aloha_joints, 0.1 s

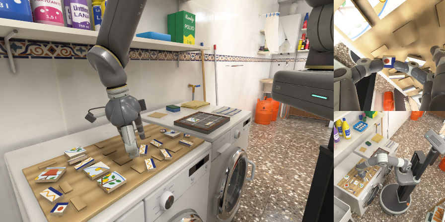R joints -19 50 -30 104 13 50 36, 549 -71 67, -17 -8 -98, 26 -96 3, 19, tips 0 -23 158, 30 95 177, 0 19 160, -30 95 177. Torso joints 875. Base. Camera 425 402 324, 5 -96 -27, -100 -4 -1
[-0.325, 0.871, -0.531, 1.816, 0.226, 0.880, 0.637, 0.13, 0.000, -0.023, 0.158, 0.030, 0.095, 0.177, 0.000, 0.019, 0.160, -0.030, 0.095, 0.177, 0.875, 0.000, 0.000, 0.000]

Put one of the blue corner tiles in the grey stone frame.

[-0.284, 0.842, -0.590, 1.897, 0.336, 0.877, 0.711, 0.03, 0.000, -0.018, 0.155, 0.030, 0.095, 0.177, 0.000, 0.010, 0.155, -0.030, 0.094, 0.177, 0.875, 0.000, 0.000, 0.000]
